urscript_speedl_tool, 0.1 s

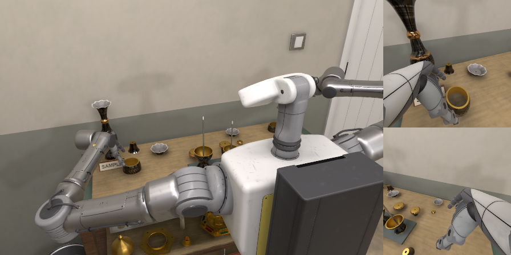R 401 559 1151, -48 87 -14, -27 0 96, 59, tips 10 0 134, 16 102 136, 7 47 80, -11 44 71. L -322 721 1058, 48 87 13, 27 -1 -96, 65, tips 10 4 133, 16 -107 135, 7 -47 80, -11 -43 71. Base. Camera 1593, -1 48 88, 100 3 0

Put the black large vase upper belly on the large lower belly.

speedl(in_tool([-0.003, -0.001, -0.003, 0.00, 0.00, 0.00]), a=5) # right
rq_move(111) # right
set_thumb([0.000, 0.000, 0.000]) # right
set_index([0.000, 0.000, 0.000]) # right
set_middle([0.000, 0.000, 0.000]) # right
set_ring([0.000, 0.000, 0.000]) # right
speedl(in_tool([0.000, 0.003, 0.004, 0.00, 0.00, 0.00]), a=5) # left
rq_move(95) # left
set_thumb([0.000, 0.000, 0.000]) # left
set_index([0.000, 0.000, 0.000]) # left
set_middle([0.000, 0.000, 0.000]) # left
set_ring([0.000, 0.000, 0.000]) # left
set_base([0.000, 0.000, 0.00])
